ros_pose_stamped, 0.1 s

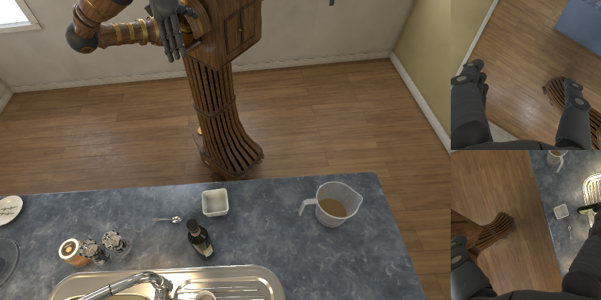R 301 -377 578, 36 25 -90, 55 -84 -1, 126, tips 0 -102 126, 23 102 129, 0 102 129, -23 102 129. L 418 372 436, 43 -5 -90, -30 -95 -9, 126, tips 0 76 145, 23 -74 147, 0 -74 147, -23 -74 147. Camera 933 -810 1022, -47 37 -80, 72 69 -10
right_pose: {position: {x: 0.3015, y: -0.3766, z: 0.5780}, orientation: {x: -0.934, y: -0.278, z: -0.212, w: 0.069}}
right_gripper: {position: 0.1261}
right_thumb: {thumb_x: 0.0000, thumb_y: -0.1016, thumb_z: 0.1262}
right_index: {index_x: 0.0230, index_y: 0.1022, index_z: 0.1292}
right_middle: {middle_x: 0.0000, middle_y: 0.1022, middle_z: 0.1292}
right_ring: {ring_x: -0.0230, ring_y: 0.1022, ring_z: 0.1292}
left_pose: {position: {x: 0.4180, y: 0.3724, z: 0.4365}, orientation: {x: -0.962, y: 0.160, z: -0.223, w: 0.009}}
left_gripper: {position: 0.1261}
left_thumb: {thumb_x: 0.0000, thumb_y: 0.0757, thumb_z: 0.1449}
left_index: {index_x: 0.0230, index_y: -0.0741, index_z: 0.1465}
left_middle: {middle_x: 0.0000, middle_y: -0.0741, middle_z: 0.1465}
left_ring: {ring_x: -0.0230, ring_y: -0.0741, ring_z: 0.1465}

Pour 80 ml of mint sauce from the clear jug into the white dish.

right_pose: {position: {x: 0.3129, y: -0.3747, z: 0.5758}, orientation: {x: -0.939, y: -0.257, z: -0.214, w: 0.082}}
right_thumb: {thumb_x: 0.0000, thumb_y: -0.0986, thumb_z: 0.1282}
right_index: {index_x: 0.0230, index_y: 0.1002, index_z: 0.1302}
right_middle: {middle_x: 0.0000, middle_y: 0.1002, middle_z: 0.1302}
right_ring: {ring_x: -0.0230, ring_y: 0.1002, ring_z: 0.1302}
left_pose: {position: {x: 0.4178, y: 0.3723, z: 0.4367}, orientation: {x: -0.962, y: 0.160, z: -0.223, w: 0.008}}
